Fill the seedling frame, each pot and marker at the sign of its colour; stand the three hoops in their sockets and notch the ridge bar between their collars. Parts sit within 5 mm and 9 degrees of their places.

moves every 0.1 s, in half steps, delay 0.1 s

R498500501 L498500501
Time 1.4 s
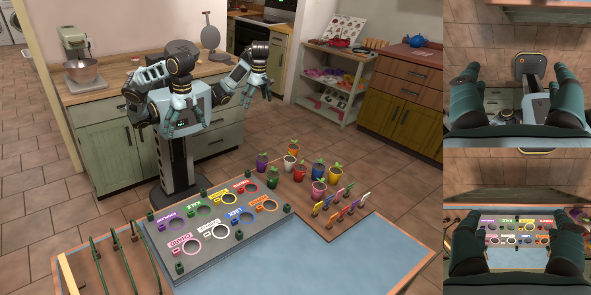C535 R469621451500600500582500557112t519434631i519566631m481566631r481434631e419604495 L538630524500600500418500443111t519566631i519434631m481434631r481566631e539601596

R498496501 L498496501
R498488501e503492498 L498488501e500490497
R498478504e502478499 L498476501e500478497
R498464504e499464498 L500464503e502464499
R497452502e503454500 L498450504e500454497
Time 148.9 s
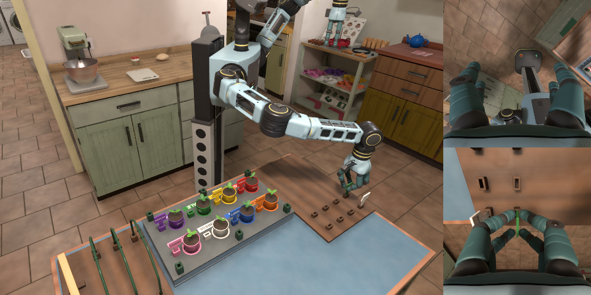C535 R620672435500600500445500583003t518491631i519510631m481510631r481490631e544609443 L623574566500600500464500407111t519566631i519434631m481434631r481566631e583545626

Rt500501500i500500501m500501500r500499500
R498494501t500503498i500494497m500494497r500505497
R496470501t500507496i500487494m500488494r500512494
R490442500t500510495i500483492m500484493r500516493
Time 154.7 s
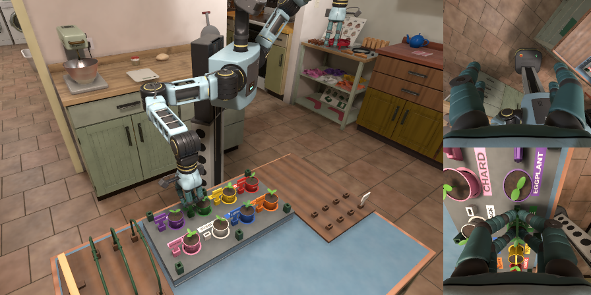C535 R476663404500600500443500582000t519493630i519508630m481507630r481492630e441603472 L623574566500600500464500407111t519566631i519434631m481434631r481566631e583546626

R500514503
R500512503
hold
hold
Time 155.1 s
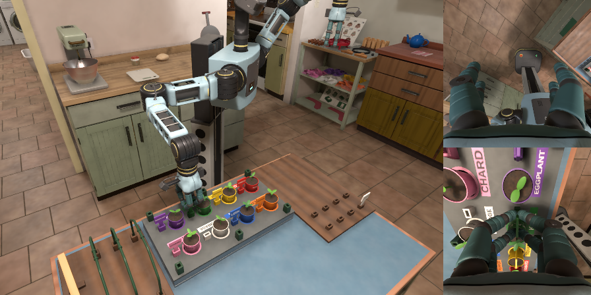C535 R476665404500600500443500582000t519493630i519508630m481507630r481492630e441604472 L623574566500600500464500407111t519566631i519434631m481434631r481566631e583546626

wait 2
Rt500504498i500493497m500493497r500507497
R498496501t500501500i500501500m500501500r500501500
R498494501t500498500i500502500m500502500r500498500
Rt500496500i500504500m500504500r500496500
R500490503t500488500i500510500m500510500r500489500
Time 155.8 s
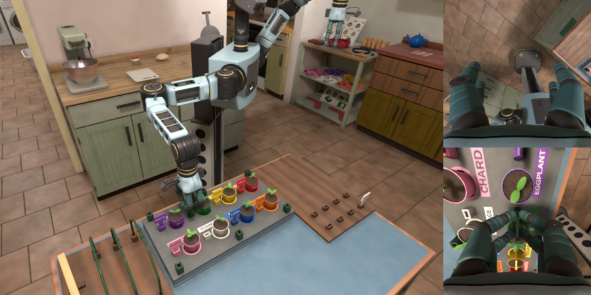C535 R476665404500600500443500582002t518492631i519510631m481509631r481491631e441604472 L623574566500600500464500407111t519566631i519434631m481434631r481566631e583546626

R500484503t500489500m500510500r500489500e500506503
R502466503i500507500r500492500
R511450505
R546446509
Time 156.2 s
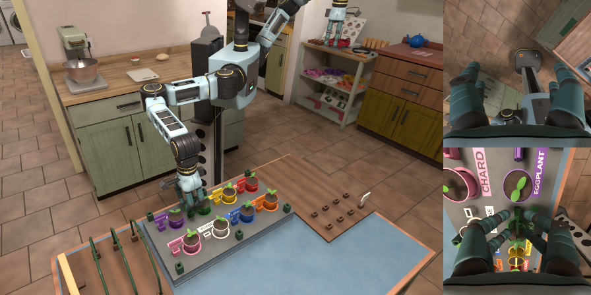C535 R476662404500600500443500582023t519480631i519519631m481519631r481481631e441604472 L623574566500600500464500407111t519566631i519434631m481434631r481566631e583545626

R584450514
R618462516499500498500e522498455
R634474519
R643484520
